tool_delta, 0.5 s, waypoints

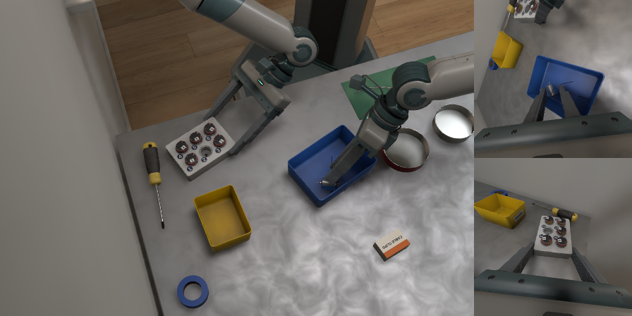R -56 1088 618, -65 62 -45, -57 0 82, 93. L 187 1069 509, -46 85 -27, 37 46 81, 33. Camera 1913, -2 89 45, 100 2 0

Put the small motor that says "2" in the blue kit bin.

R500500500500500500490 L492455422495497500500
